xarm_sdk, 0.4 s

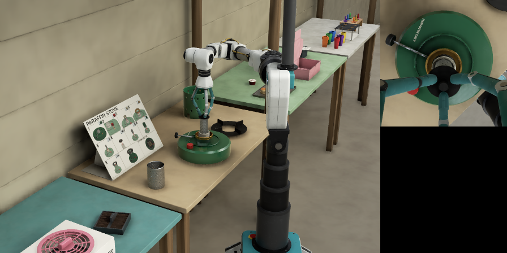R 351 -201 214, 0 0 -100, -97 26 0, 23, tips 0 -18 199, 15 9 200, -15 9 200. Base. Camera 224 2325 1288, 7 -91 -41, -100 -7 -1
arm.set_servo_cartesian([351.1, -200.7, 213.8, -179.8, 0.1, -105.0])
arm.set_gripper_position(112)
arm.move_thumb(0.0, -18.1, 199.3)
arm.move_index(15.4, 9.0, 199.8)
arm.move_middle(-15.4, 8.8, 200.0)
base.move(0.0, 0.0, 0.0)

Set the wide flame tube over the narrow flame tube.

arm.set_servo_cartesian([356.2, -191.4, 238.5, -179.8, 0.1, -105.0])
arm.set_gripper_position(151)
arm.move_thumb(0.0, -24.3, 199.3)
arm.move_index(20.8, 12.2, 198.8)
arm.move_middle(-21.1, 12.0, 199.0)
base.move(0.0, -0.1, 0.0)
